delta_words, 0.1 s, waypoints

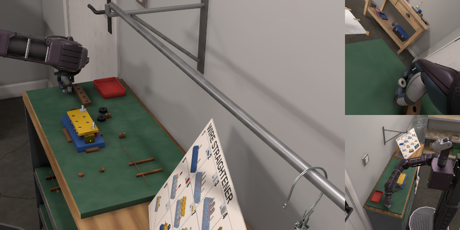R -376 825 1689, 0 100 0, -57 0 82, 17, tips 14 19 90, 14 60 91, 5 37 63, -8 34 55, -18 32 50. Base. Camera 841, 1 47 88, 100 -3 0

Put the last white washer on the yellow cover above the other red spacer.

R down 1 cw 1 open 1t500500500i500500500m500499500r500501499l500500500 B500500500
